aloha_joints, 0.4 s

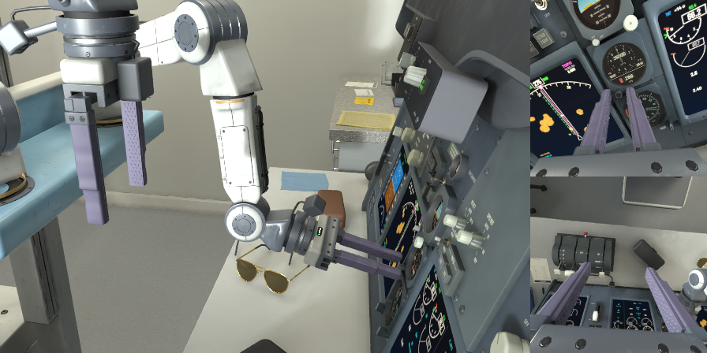R joints 22 -5 126 0 59 -22, 537 -288 417, 0 0 -100, 0 100 0, 80. L joints -32 67 105 34 -68 155, 847 -21 197, 97 1 -26, -8 -94 -33, 22. Torso joints 830. Camera 762 -707 621, -16 91 -38, 98 18 0
[-0.558, 1.172, 1.830, 0.593, -1.189, 2.712, 0.27, 0.383, -0.082, 2.195, 0.000, 1.028, -0.382, 1.00, 0.830]

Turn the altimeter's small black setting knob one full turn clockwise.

[-0.553, 1.177, 1.817, 0.588, -1.181, 2.708, 0.27, 0.383, -0.082, 2.195, 0.000, 1.028, -0.382, 1.00, 0.830]
